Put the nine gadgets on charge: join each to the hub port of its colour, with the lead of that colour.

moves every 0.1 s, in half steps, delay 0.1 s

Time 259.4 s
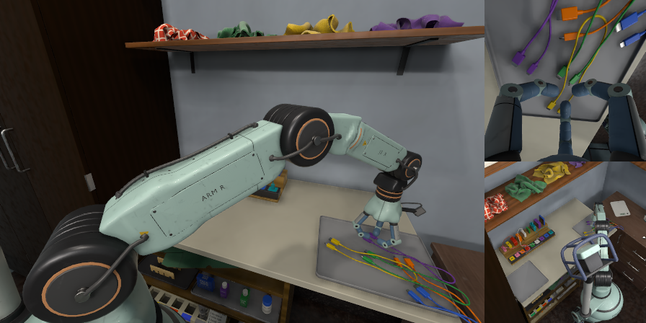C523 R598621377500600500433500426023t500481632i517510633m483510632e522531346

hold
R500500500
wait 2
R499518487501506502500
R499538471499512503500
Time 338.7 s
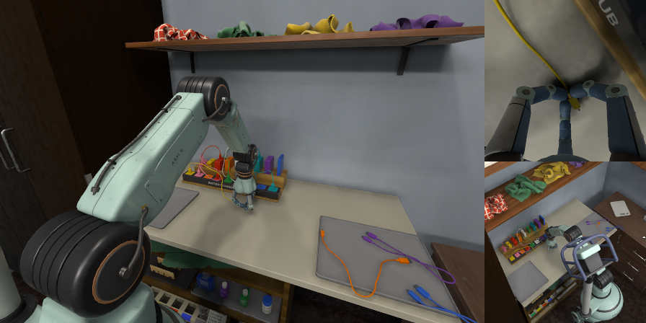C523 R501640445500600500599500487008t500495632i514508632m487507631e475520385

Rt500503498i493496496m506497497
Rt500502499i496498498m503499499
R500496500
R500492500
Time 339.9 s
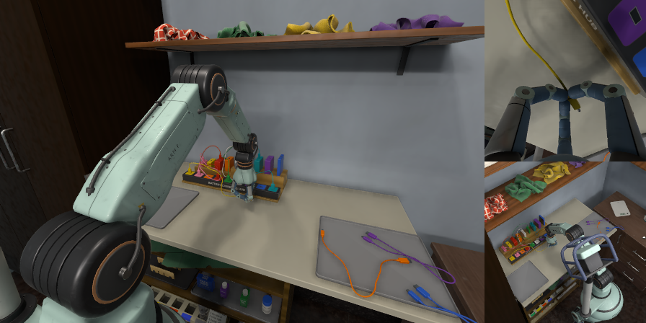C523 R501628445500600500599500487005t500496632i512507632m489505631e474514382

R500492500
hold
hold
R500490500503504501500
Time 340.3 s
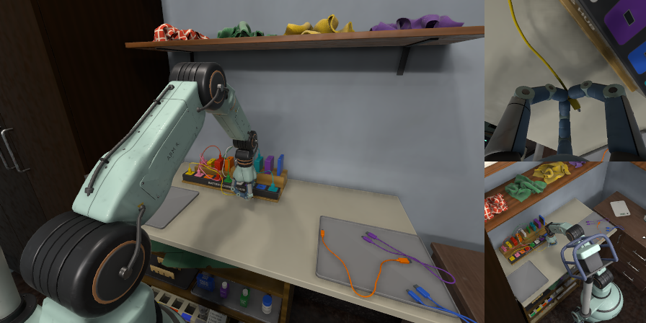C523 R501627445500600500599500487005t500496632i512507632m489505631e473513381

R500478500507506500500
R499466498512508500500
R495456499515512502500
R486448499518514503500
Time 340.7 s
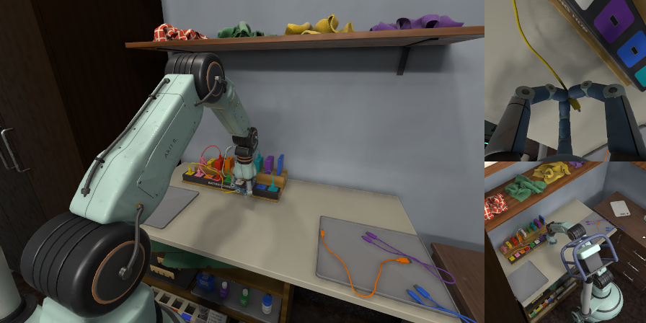C523 R501621445500600507598501481005t500496632i512507632m489505631e473509378

R477442500521516504500
R462438502526516505500
R447436504529516506500
R432440504526514505500
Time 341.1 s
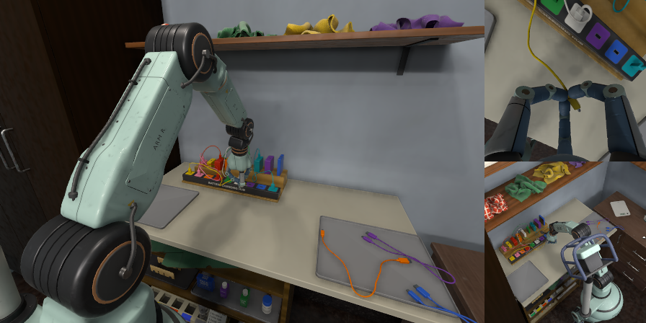C523 R494608446499597525595509471005t500496632i512507632m489505631e468497368

R417446506525512506500
R405454509523510507500
R398462513523508507500
R395466519522506505500
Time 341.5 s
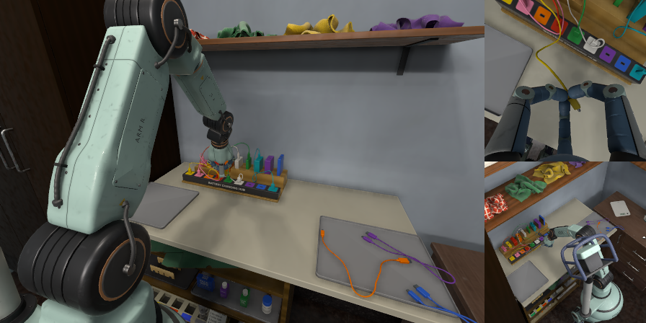C523 R475597448498590543592519465005t500496632i512507632m489505631e459487357

R398468524522504505500
R401468534523504507500
R403468545523506507500i495498498
R407468554524508509500
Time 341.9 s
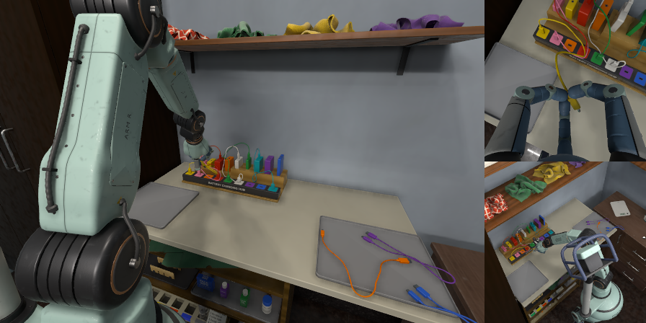C523 R453589455496581558589529465005t500496632i512507632m489505631e451483352

R411468561525508511500
R418470569525508511500
R427474572523510512500
R441480576524514513500
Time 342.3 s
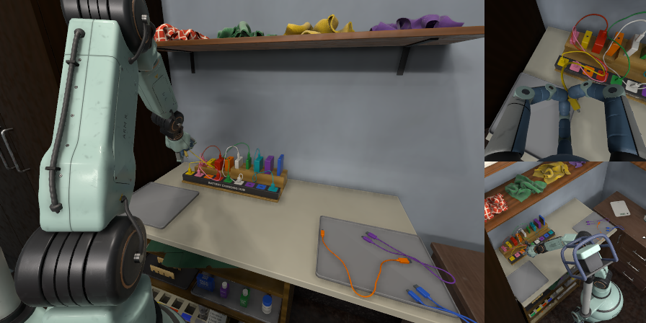C523 R435583469495569572584542466004t500495632i512507632m489505631e444484356

R455488576524518513500m504499498
R475504574523522514500
R496516570522524513500
R516528570521526511500
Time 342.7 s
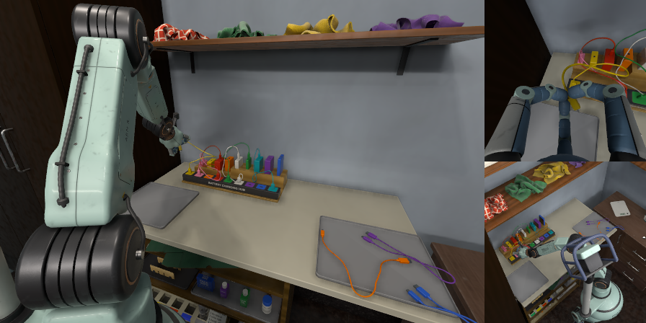C523 R427582485500556583574556462004t500496632i512507632m489505631e439491366

R534540568518530510500
R549550566517532509500
R558554565516532507500
R558552565516530504500
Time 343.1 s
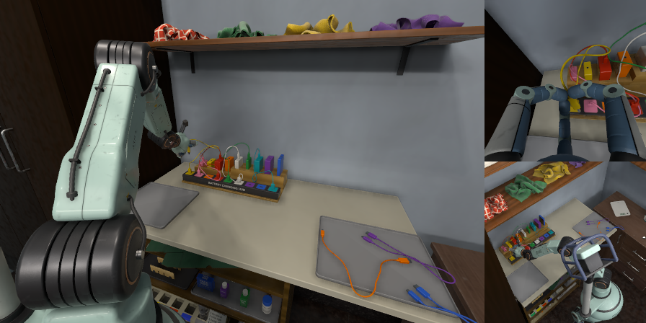C523 R435590500516545588560566455004t500496632i512507632m489505631e437503379

R553544561515526502500
R545538555515522502500
R537530550514518503500
R529522543513512502500
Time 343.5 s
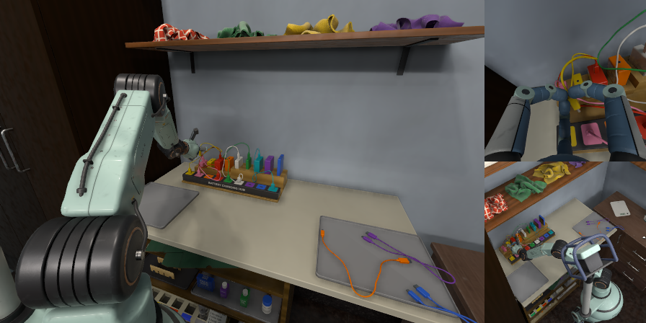C523 R446599513530536588549573453004t500496632i512507632m489505631e436519391

R521516534510508501500
R512510523507506500500
R508506516504504500500
hold
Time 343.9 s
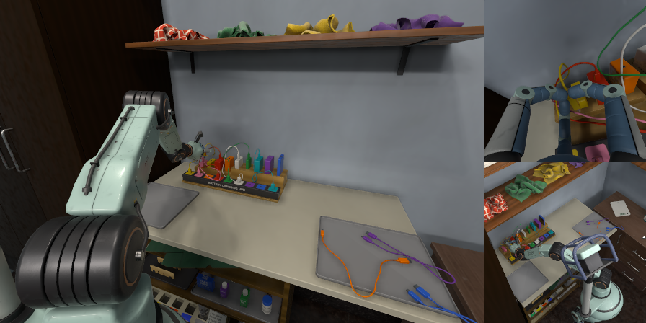C523 R450602520536531588546577455004t500496632i512507632m489505631e436529396

hold
R501498502503500501500
hold
R500500500
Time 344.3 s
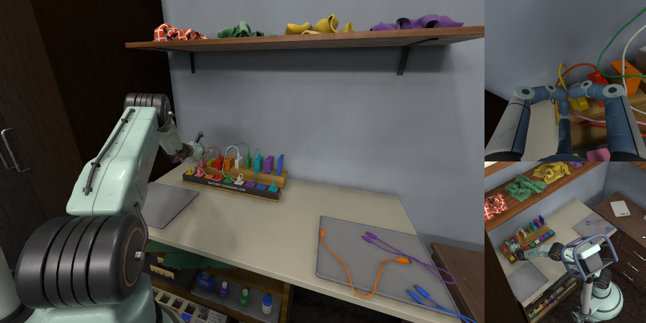C523 R450602521536530588545577456004t500496632i512507632m489505631e436531396

hold
R500500500
R502502503
R506504510502500499500
R509508518504500500500
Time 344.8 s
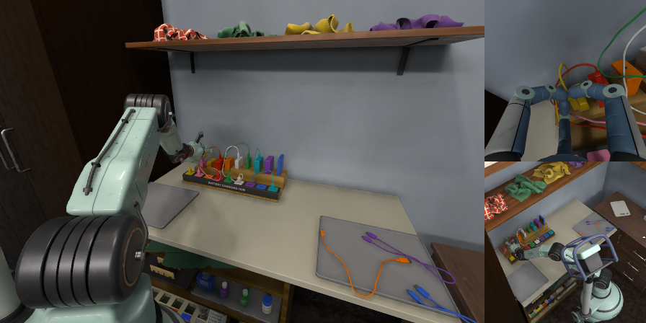C523 R450602521536530589545577456004t500496632i512507632m489505631e436531397

R511514526504502500500
R515516533507502500500
R516518535509502499500
R515516533509502499500
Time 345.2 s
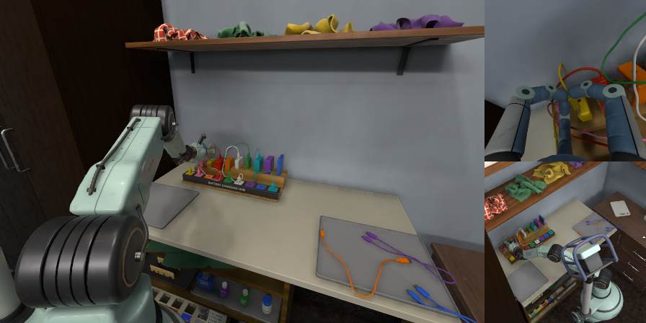C523 R453605527537526589545579459004t500496632i512507632m489505631e437539399

R514514531509502499500
R510510524507500500500
R507508515504500500500
hold
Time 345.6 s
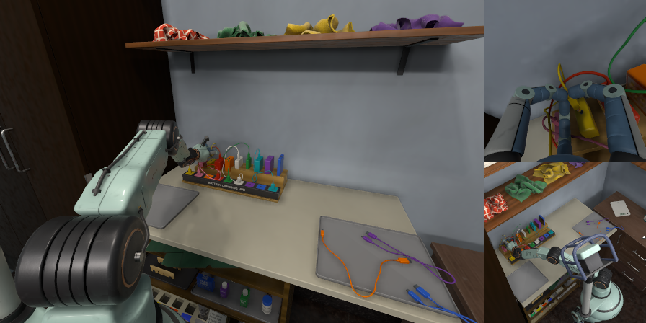C523 R456607533538521590545581462004t500496632i512507632m489505631e438550402

R501500502
hold
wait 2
R500502500
R501506497
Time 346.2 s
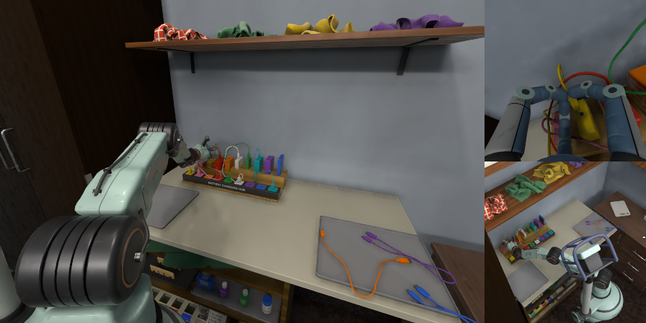C523 R456607534538520590545581463004t500496632i512507632m489505631e438552402

R501510497
R501510502
R500512504
R500510504
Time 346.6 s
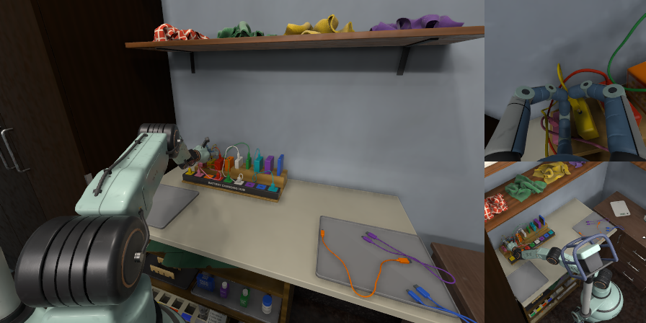C523 R456609534538520590545581463004t500496632i512507632m489505631e438553402

R500508504
R500506504
R499508503
R499508503
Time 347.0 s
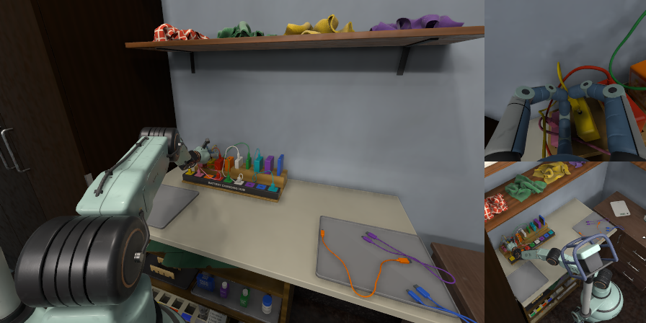C523 R456611535538520590545581463004t500495632i512507632m489505631e438556403

R500498500
hold
hold
R500502500
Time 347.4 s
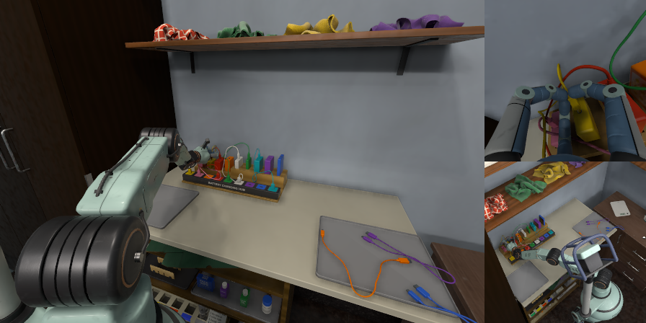C523 R456611535538520590545581463004t500496632i512507632m489505631e438555403

hold
hold
hold
R502504499
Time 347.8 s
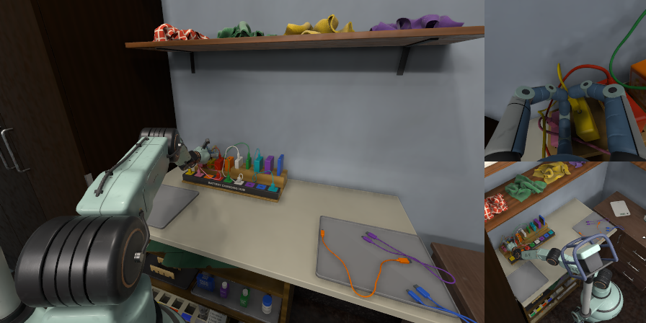C523 R456611535538520590545581463004t500496632i512507632m489505631e438556403

R501508497
R499510494498500504500
R497510488494498506500
R498510485486494508500
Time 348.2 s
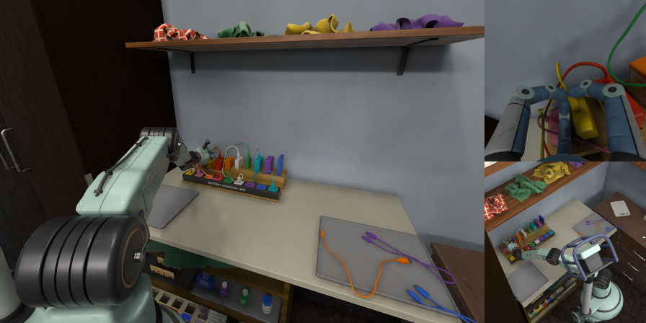C523 R456612534538522590543582462004t500495632i513505632m489504631e438555403

R499510487479490515500
R499510491476488519500
R499510491477486521500
R499510494478486522500
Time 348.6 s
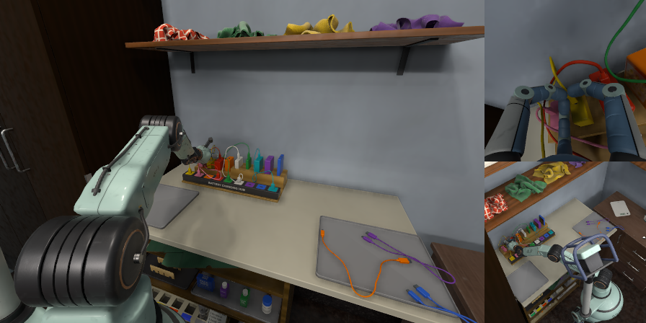C523 R456613531528538588538580454005t500495632i514504632m490504631e441546401

R501510497482486520500t500505497i492499496m504500497
R500508500489490513500
Rt500506497i490499495m505499497
Rt500506496i489498494m506498496
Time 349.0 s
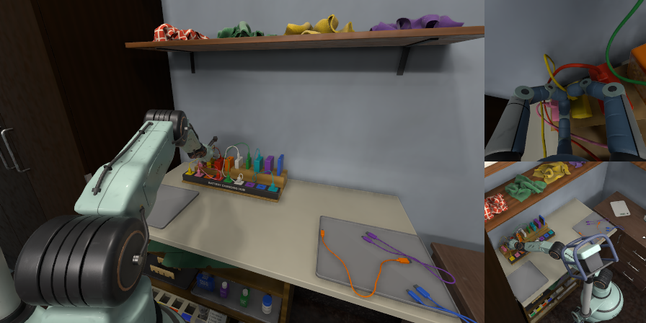C523 R456613531516548586533580449005t500495632i514504632m490504631e445542400

hold
Rt500507495i488497493m507498495
R498512501t500508495i487497493m508497495
R498518501t500508494i487496492
R498522501t500509494i486496491m509497494
R498526501t500510493i485496491m510497493
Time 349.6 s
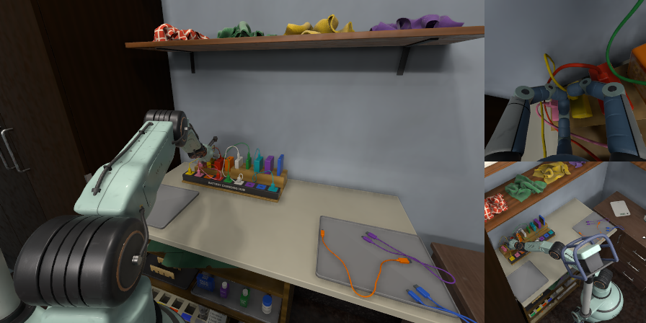C523 R456614530516548586533580449004t500495632i515503632m491503630e445543400

R498530501i484497491
R500534500t500511492i483497490m511497492
R501502502
Rt500513491i482497489m512497491
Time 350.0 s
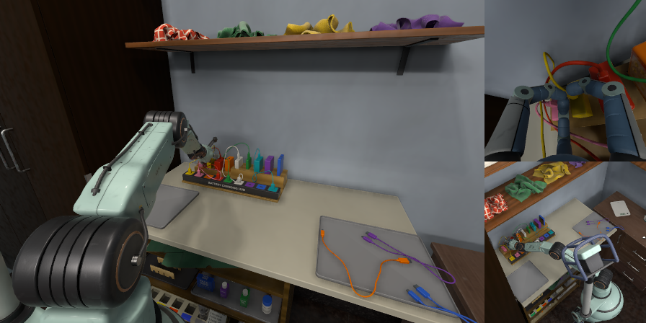C523 R455614530516547587533580450005t500494632i515502632m491502630e445543401

Ri481496488m512496491
R500506500500500500500t500512491i481494487m513495490
Rt500513490i480494486m514495489
R499506503
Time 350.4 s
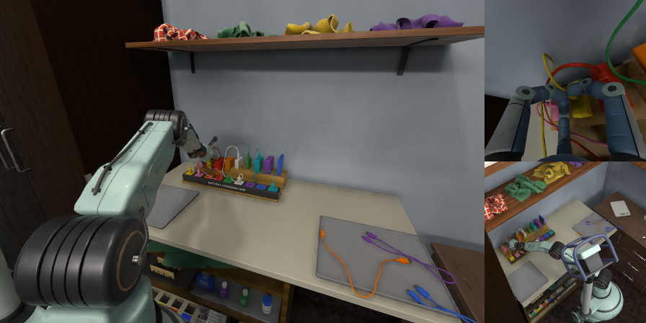C523 R455614530516548586533580449004t500495632i515503632m491503631e445542400

R501502502500500500500t500514489i479493485m515494488
R500502500i478492484m516493487
hold
Rt500514488i477491482m517492485
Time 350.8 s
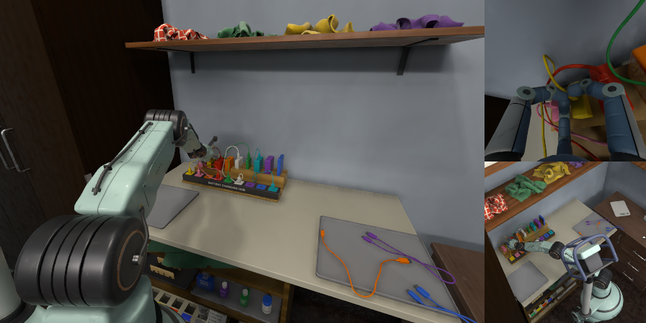C523 R456613531516548586533580449002t500496632i514504632m491503631e445542400

R500500500500500500500
hold
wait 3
Rt500507493i483494488m512495491
Rt500494499i494500496m501501498
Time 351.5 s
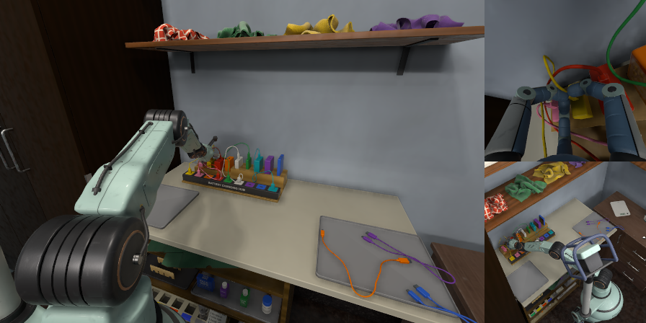C523 R456613531517548586533580449002t500497632i514505632m491503631e445542400

Rt500486502i501504500m494505502
Rt500485502i502505500m494506502
Rt500487502m494506503
Rt500496500i502505501m497503501
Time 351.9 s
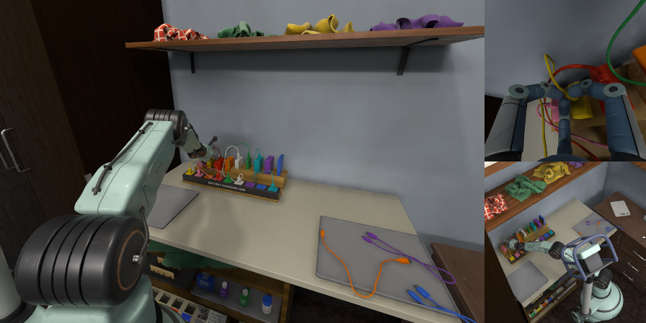C523 R456613531516548586533580449013t500485633i514506632m487506632e445542400

Rt500500499
Ri501505502
R500504496498500501500t500502500i501505502
R498502489497498502500t500501500i501505502
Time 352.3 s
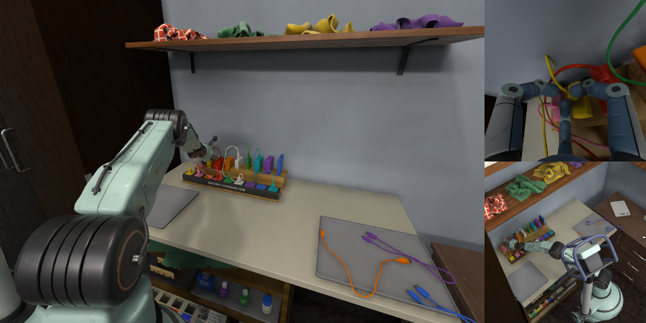C523 R455613531516548586533580449020t500481632i515507632m485509633e445542400

R497496483i500505502
R496484479i500499500
R493478474i499497499
R494476471
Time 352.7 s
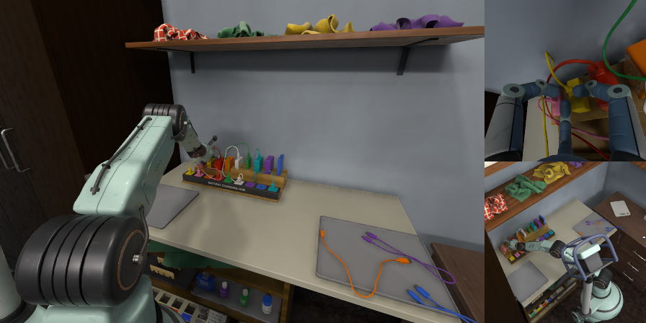C523 R455612527515549586533579449021t500482633i516512634m485509633e445537399

R496480474
R497488483
R499494491
R501500497
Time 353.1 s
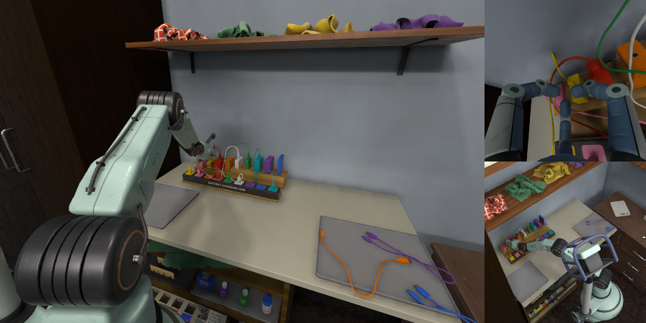C523 R454607522515549586533579449020t500482632i515509633m485509633e445529396

hold
hold
R498490492
R492480479498498501500
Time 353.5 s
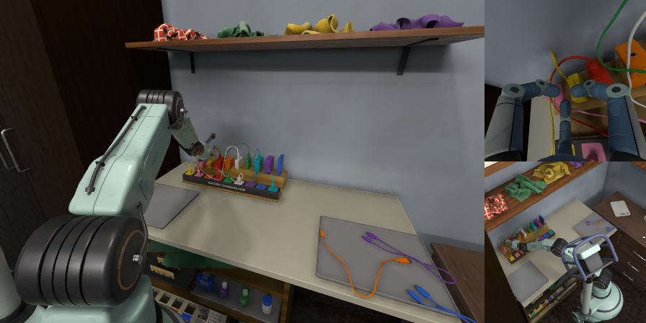C523 R454607522515549586533579448020t500482632i515509633m485509633e445529396

R486470462493494500500
R481464446488490500500
R480462428481484500500
R479464415474476499500
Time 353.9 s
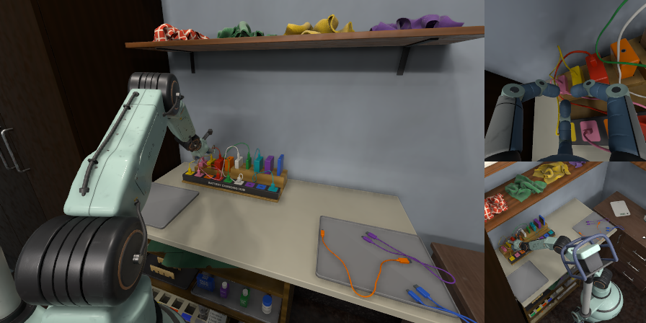C523 R450600512510554583536576446020t500482632i515509633m485509633e445518390

R478468406468468498500
R479476400467462499500
R479482400465460500500
R479482403464460498500
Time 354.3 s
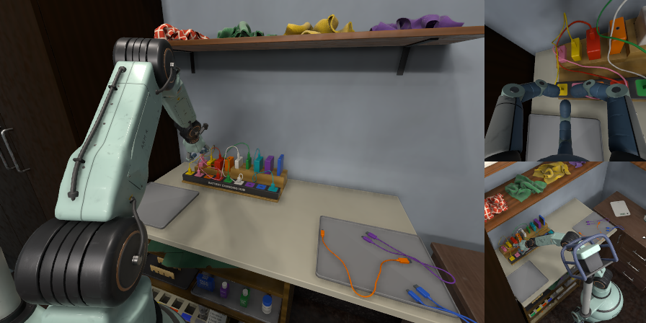C523 R445594491493572569551563441020t500482632i515509633m484509633e447502378

R480482405462464491500
R478482410462468483500
R481484423466476479500
R486488438471482475500
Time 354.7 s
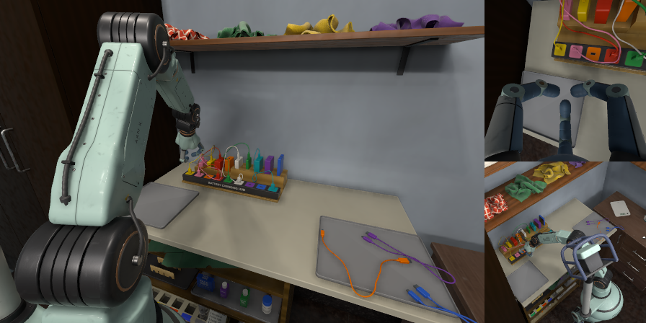C523 R440591470485588545570541442020t500482632i515509633m484509633e448493368

R489492458479488480500
R493494474486492485500
hold
R499500498
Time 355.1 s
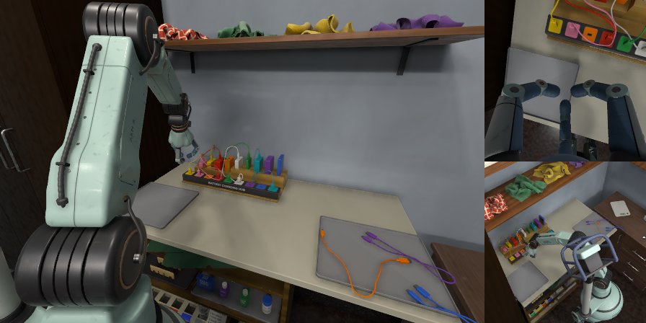C523 R438589462495594533579524444020t500482632i515509633m484509633e445490365

R500500500
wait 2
B500496500
B500489500
B500481500
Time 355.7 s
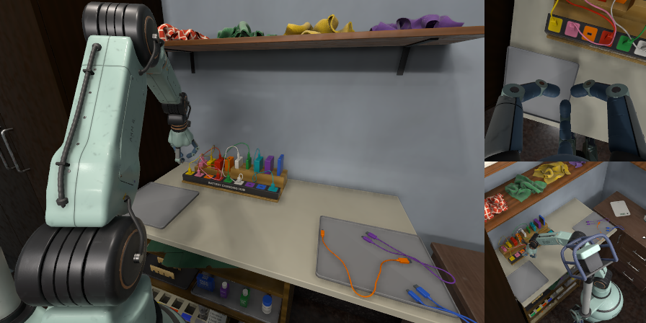C523 R438589462495594532579524444020t500482632i515509633m484509633e445490365

B500475500
B501470500
B501468500
B500469500
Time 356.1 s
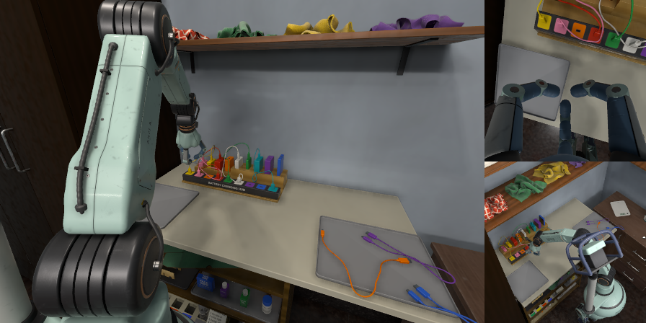C523 R448589458495594532579524444020t500482632i515509633m484509633e455490361

B500471500
B500475500
B500481500
B500489500
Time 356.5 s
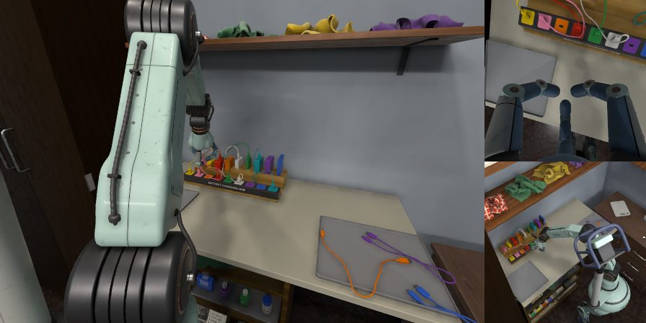C523 R460589453495594532579524444020t500482632i515509633m484509633e466490356

hold
hold
hold
hold
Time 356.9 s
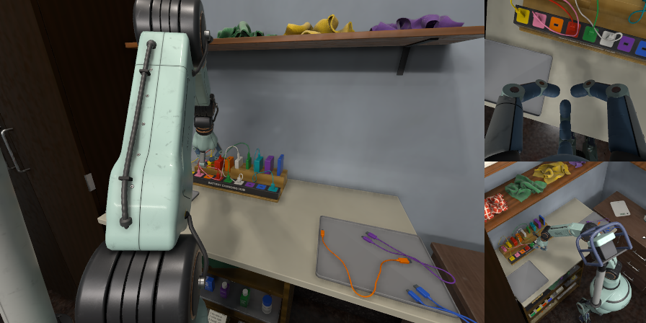C523 R463589452495594532579524444020t500482632i515509633m484509633e469490355

hold
hold
hold
R507502496499498498500t500498500i502501500m498501500
